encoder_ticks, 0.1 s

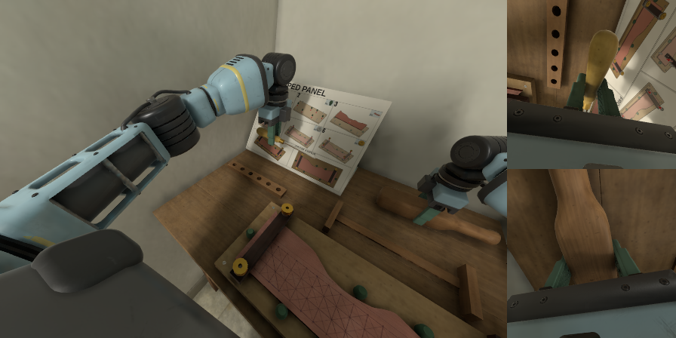R joints 117 21 -83 47 83 -90 121, 689 -241 821, 0 0 -100, -100 9 0, 57. L joints 125 19 -75 46 83 -102 106, 683 216 930, -1 -4 -100, 98 -19 0, 19. Torso joints 324. Base. Head 29 41. Camera 215 40 1232, 66 36 -66, 48 -88 0
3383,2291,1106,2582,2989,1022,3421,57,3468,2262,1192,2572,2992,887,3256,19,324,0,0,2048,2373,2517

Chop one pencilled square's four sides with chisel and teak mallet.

3382,2290,1106,2577,2994,1022,3411,47,3468,2263,1192,2574,2992,887,3257,0,324,0,0,2048,2372,2518
